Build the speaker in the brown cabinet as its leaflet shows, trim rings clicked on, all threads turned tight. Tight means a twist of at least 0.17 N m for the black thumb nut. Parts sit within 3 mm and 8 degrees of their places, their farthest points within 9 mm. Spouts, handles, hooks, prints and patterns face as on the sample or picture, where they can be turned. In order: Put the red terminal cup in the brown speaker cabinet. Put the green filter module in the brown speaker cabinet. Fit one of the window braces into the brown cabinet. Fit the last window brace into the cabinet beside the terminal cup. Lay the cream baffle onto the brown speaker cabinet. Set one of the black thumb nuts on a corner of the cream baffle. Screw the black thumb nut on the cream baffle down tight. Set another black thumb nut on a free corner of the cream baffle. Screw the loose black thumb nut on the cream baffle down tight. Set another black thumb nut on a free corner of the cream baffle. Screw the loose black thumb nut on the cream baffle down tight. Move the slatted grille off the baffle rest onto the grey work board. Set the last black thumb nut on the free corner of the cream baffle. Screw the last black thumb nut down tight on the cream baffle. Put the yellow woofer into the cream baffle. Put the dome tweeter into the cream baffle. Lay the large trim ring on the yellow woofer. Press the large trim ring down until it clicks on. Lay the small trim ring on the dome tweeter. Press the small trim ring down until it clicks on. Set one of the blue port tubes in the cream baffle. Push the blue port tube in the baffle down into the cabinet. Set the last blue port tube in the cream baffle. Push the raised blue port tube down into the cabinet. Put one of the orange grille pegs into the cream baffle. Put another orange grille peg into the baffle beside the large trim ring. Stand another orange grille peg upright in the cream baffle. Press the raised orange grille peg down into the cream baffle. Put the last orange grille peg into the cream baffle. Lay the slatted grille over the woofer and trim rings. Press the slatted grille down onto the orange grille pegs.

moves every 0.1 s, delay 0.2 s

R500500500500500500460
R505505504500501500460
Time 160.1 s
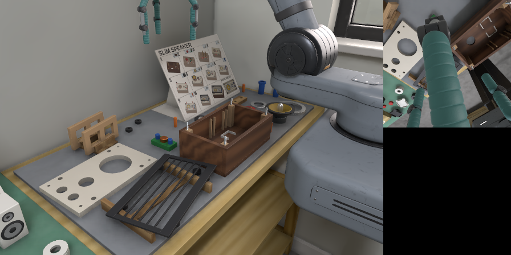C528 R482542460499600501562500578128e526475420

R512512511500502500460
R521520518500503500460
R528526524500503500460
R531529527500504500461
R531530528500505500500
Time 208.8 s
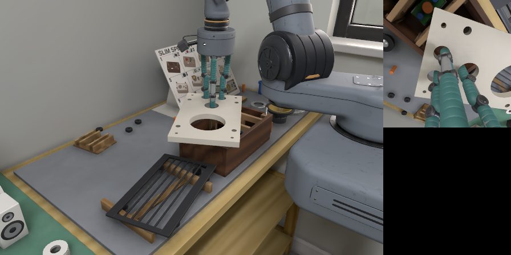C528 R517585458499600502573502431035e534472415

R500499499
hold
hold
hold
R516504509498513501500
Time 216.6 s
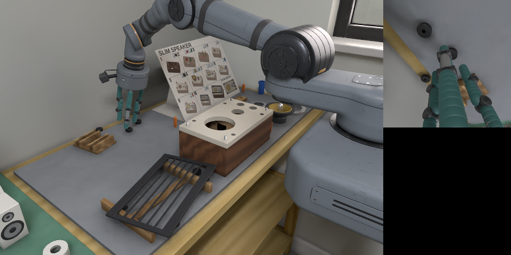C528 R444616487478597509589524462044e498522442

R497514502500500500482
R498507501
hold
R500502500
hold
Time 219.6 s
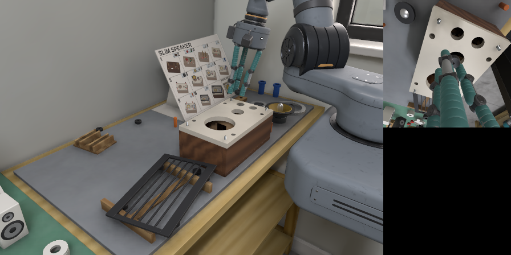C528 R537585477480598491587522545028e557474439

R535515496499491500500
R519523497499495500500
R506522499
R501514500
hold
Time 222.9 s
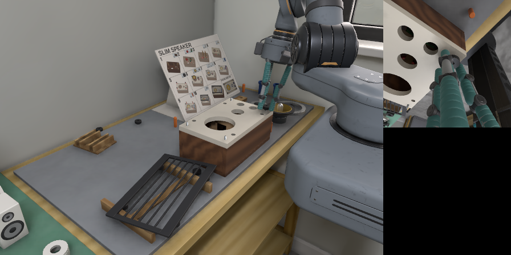C528 R557596471481597486576523560028e568477446

hold
hold
hold
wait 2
R500498500501496500500
R501495501503489500500
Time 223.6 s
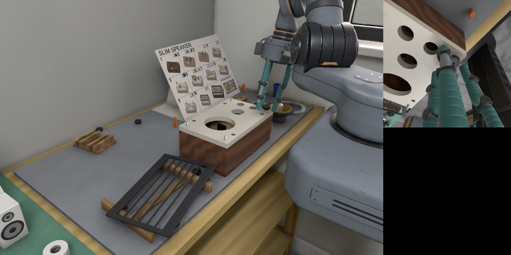C528 R557596471481597486576523560045e568477446

R501494501505480501500
R501496501507471501500
R502498501508466501500
R503498501508464501500
R503498502507463500500
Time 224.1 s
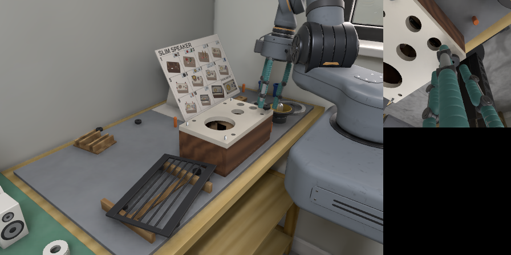C528 R557594471484598488556519581045e568476444

R502499501507463500500
R501500502507463500500
R501501501506463499500
R501503500505464498500
R500503500505463498500
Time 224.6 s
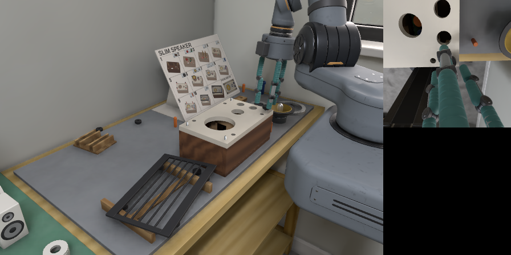C528 R558593472491599494491506599045e567474441

R500503500504463498500
R501503500504465498500
R501503501503470498500
R500502501502477498500
R500501500501486499500
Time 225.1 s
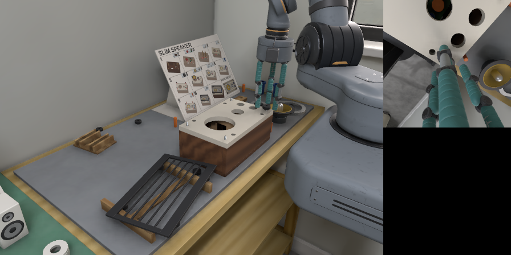C528 R559595472498600498431500572045e565473440

R500500500
hold
hold
hold
R500501500500493500488
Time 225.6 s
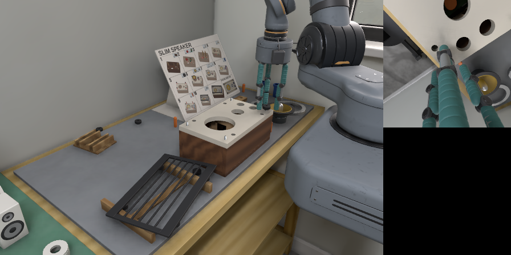C528 R559595472500600500416500554045e564473440

R500502500500486500500
R500502500500480500500
R500502500500477500500
R500502499500480500500
R500502500500486500486
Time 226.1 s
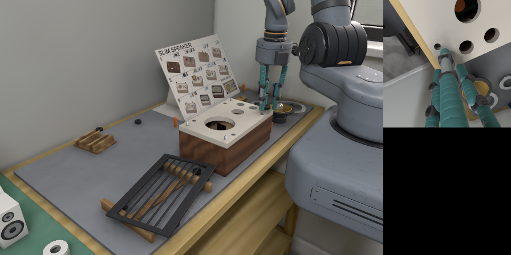C528 R559596472500600500406500534033e565473440

R499501500500492500500
hold
hold
R501500500
R501500500500501500495
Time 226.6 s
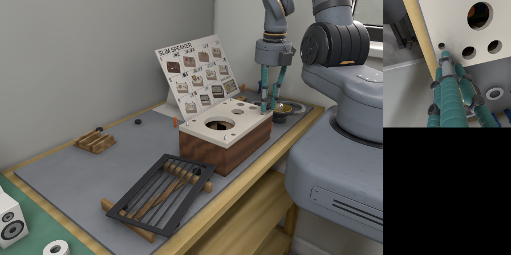C528 R558597472500600500401500516024e565474441

hold
hold
R501500500500523500500
R501500500500547500500
R501500500500557499500
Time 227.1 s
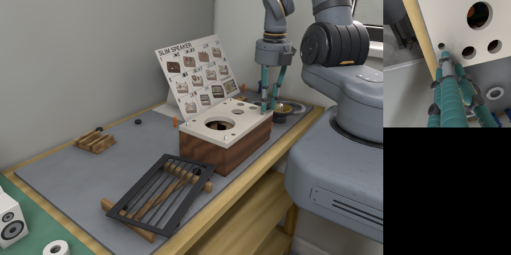C528 R558597472500600500402500520023e565474441

R500500500500557499500
R500500500500556499500
R500500500500557499500
R500500500500557499500
R500500500500557499500
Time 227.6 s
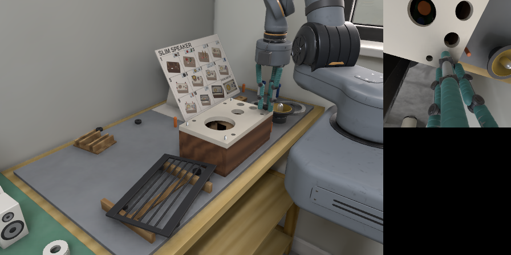C528 R559597472500600500468500595023e563474440

R500500500500557499500
R500500500500556499500
R500500500500556499500
R499500500500557499500
R499500500500557499500
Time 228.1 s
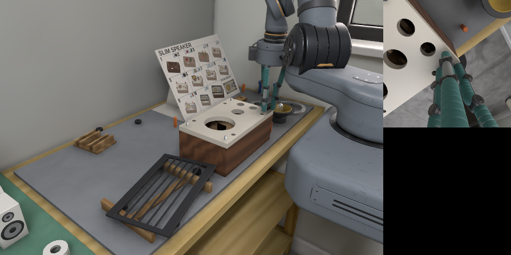C528 R559597472500600500566500575023e560474439

R499500500499557499500
R499500500499556499500
R499500501500556499500
R499500501500557500500
R499500501500557499500
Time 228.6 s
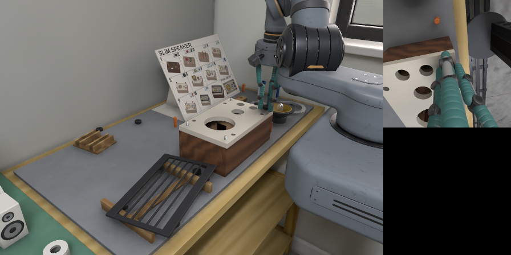C528 R559597472500600500598500479023e558475438

R499500501500557499500
R499500501500557499500
R499500501500557499500
R499500501500556499500
R499500501500556499500
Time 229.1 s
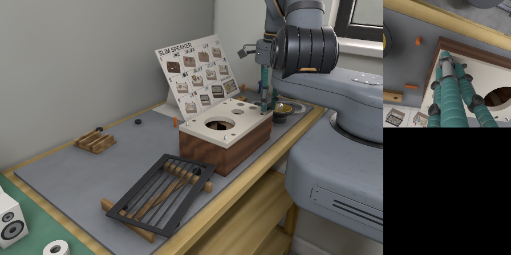C528 R559597472500600500529500404023e556477436

R499500501500557499500
R499500501500557499500
R500501501500557499500
R500501501500557498500
R500500501499553498510
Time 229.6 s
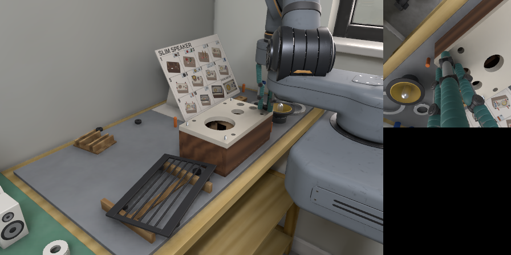C528 R559597472499600500431500427023e555478435

R500500501499536499508
hold
R500501500500483500500
R499500499500456500500
R500500499500444500500
